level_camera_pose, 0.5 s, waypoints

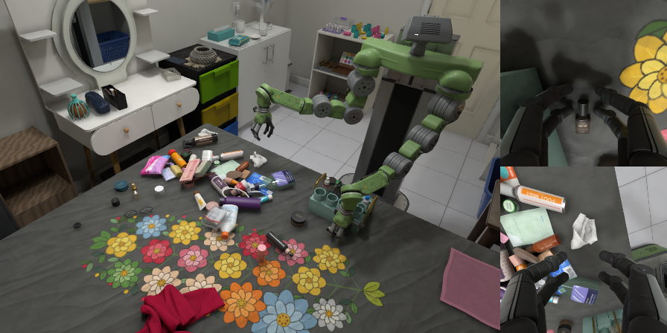R 97 968 1511, 0 100 0, 83 0 56, 47, tips 19 -32 146, 18 31 146, -18 32 147, -18 -32 146. L 443 1147 975, 1 100 0, -72 1 -69, 31, tips 18 24 146, 18 -24 147, -18 -24 147, -18 24 147. Base. Camera 1163, 2 62 79, 100 -3 0
R524742628500600500583500556047t500500500i500500500m500500500r500500500 L611787494501600500428501431031t500500500i500500500m500500500r500500500 B500500500

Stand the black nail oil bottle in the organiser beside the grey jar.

L611787494500600500427500431023t500496500i500505500m500505500r500495500 B500501500
